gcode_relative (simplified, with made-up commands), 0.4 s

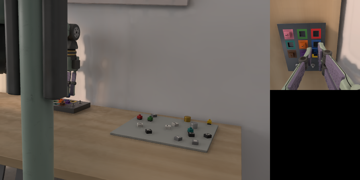R 846 258 782, -1 -1 -100, 100 -7 -1, 14. Base. Camera -241 -390 1027, 94 30 -18, 32 -95 6

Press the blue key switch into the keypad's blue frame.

G91 G1 X2.5 Y5.1 Z-7.7 A0.1 B0.0 C0.8 S0.0
